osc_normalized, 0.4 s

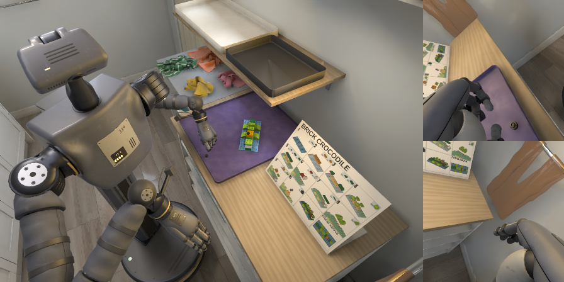R 418 -76 234, 0 0 -100, 99 15 0, 96, tips 15 -12 123, 21 106 124, 4 106 125, -13 107 122, -28 104 102. L 185 347 72, 0 0 -100, -85 53 0, 12, tips 18 -28 107, 17 -66 108, 7 -44 74, -10 -40 66, -22 -39 60. Base. Camera 676 -265 976, -40 54 -74, 85 53 -7

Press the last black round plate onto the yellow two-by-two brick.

[0.000, 0.000, 0.000, 0.000, 0.000, 0.000, -1.00, 0.000, 0.000, 0.000, 0.000, 0.000, 0.000, 0.000, 0.000, 0.000, 0.000, 0.000, 0.000, 0.000, 0.000, 0.000, -0.009, -0.012, -0.114, 0.000, 0.000, 0.000, 0.75, 0.000, 0.000, 0.000, 0.000, 0.000, 0.000, 0.000, 0.000, 0.000, 0.000, 0.000, 0.000, 0.000, 0.000, 0.000, 0.000, 0.000, 0.000]
